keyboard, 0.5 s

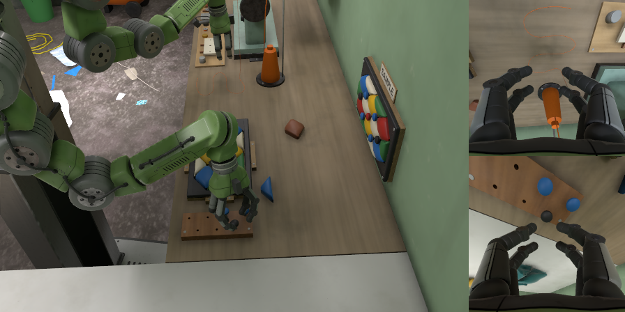R -47 847 690, 12 97 -21, 86 0 51, 30, tips 18 -23 146, 18 23 146, -18 23 147, -18 -24 146. L -83 775 1393, 7 99 7, -1 -7 100, 46, tips 18 31 146, 18 -31 147, -18 -31 146, -18 31 146. Base. Camera 1704, -4 68 73, 100 6 0

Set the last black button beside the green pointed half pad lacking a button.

R> f9 L> x1
